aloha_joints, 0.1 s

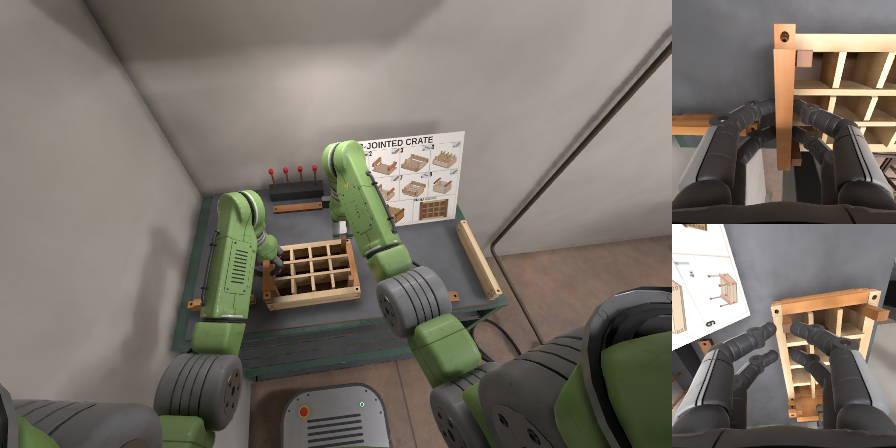R joints -15 2 69 37 128 137 -32, 544 -72 155, 0 0 -100, -100 8 0, 14, tips 19 -15 146, 18 15 146, -18 16 147, -18 -15 146. L joints -8 -27 81 52 131 133 -130, 465 148 115, 1 0 -100, 1 -100 0, 12, tips 18 13 146, 18 -14 146, -18 -14 146, -18 14 146. Torso joints 834. Base. Head -6 54. Camera 107 -7 791, 58 -6 -81, -11 -99 0
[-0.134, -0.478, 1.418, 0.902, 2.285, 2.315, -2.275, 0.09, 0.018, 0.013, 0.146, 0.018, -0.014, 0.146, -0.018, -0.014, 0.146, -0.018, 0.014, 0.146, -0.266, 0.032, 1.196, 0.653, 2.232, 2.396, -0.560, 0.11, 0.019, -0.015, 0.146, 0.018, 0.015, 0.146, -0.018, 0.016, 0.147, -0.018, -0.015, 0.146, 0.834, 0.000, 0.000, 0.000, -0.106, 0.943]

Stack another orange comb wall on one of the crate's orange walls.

[-0.133, -0.476, 1.417, 0.901, 2.286, 2.314, -2.275, 0.10, 0.018, 0.015, 0.146, 0.018, -0.015, 0.146, -0.018, -0.015, 0.146, -0.018, 0.015, 0.146, -0.266, 0.032, 1.196, 0.653, 2.233, 2.395, -0.560, 0.11, 0.019, -0.016, 0.146, 0.018, 0.015, 0.146, -0.018, 0.015, 0.147, -0.018, -0.015, 0.146, 0.834, 0.000, 0.000, 0.000, -0.104, 0.943]
